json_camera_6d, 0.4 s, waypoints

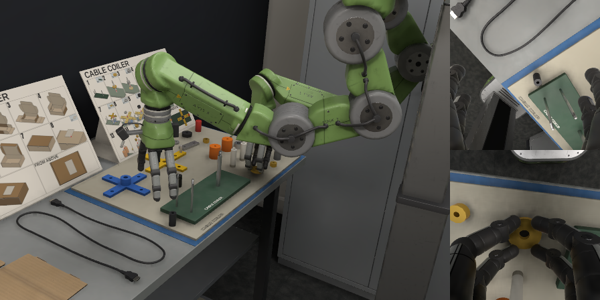R 98 47 1619, -7 91 41, -39 35 -85, 10, tips 20 -12 146, 18 15 147, -18 14 146, -18 -15 147. L -159 67 1237, -7 91 41, -37 -41 84, 126, tips 18 74 147, 18 -74 147, -18 -74 147, -18 74 147. Base. Camera 737, 7 -91 -41
{"right": {"position": [0.098, 0.047, 1.619], "rotation": [0.918, 0.215, -0.333, -0.391, 0.352, -0.851], "gripper": 0.010, "thumb": [0.020, -0.012, 0.146], "index": [0.018, 0.015, 0.147], "middle": [-0.018, 0.014, 0.146], "ring": [-0.018, -0.015, 0.147]}, "left": {"position": [-0.159, 0.067, 1.237], "rotation": [-0.928, 0.095, -0.360, -0.366, -0.406, 0.837], "gripper": 0.126, "thumb": [0.018, 0.074, 0.147], "index": [0.018, -0.074, 0.147], "middle": [-0.018, -0.074, 0.147], "ring": [-0.018, 0.074, 0.147]}, "base": [0.000, 0.000, 0.000]}

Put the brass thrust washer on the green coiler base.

{"right": {"position": [0.054, 0.002, 1.574], "rotation": [0.917, 0.217, -0.336, -0.394, 0.352, -0.849], "gripper": 0.000, "thumb": [0.018, -0.001, 0.142], "index": [0.018, -0.002, 0.139], "middle": [-0.018, -0.002, 0.139], "ring": [-0.018, 0.002, 0.139]}, "left": {"position": [-0.159, 0.067, 1.237], "rotation": [-0.928, 0.095, -0.360, -0.366, -0.406, 0.837], "gripper": 0.126, "thumb": [0.018, 0.074, 0.147], "index": [0.018, -0.074, 0.147], "middle": [-0.018, -0.074, 0.147], "ring": [-0.018, 0.074, 0.147]}, "base": [0.000, 0.000, 0.000]}
